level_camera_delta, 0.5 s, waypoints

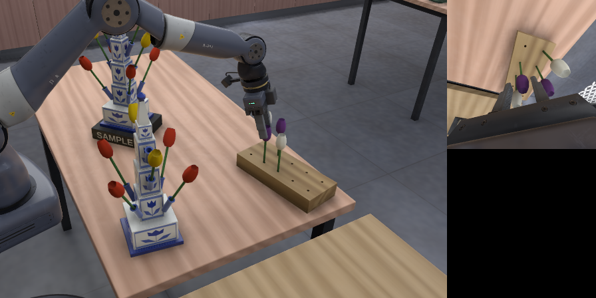R 130 605 1002, 26 96 -5, 27 -2 96, 41. Base. Camera 759, 2 56 83, 100 -3 0

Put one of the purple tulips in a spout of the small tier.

R505518499500500500489 B500500500
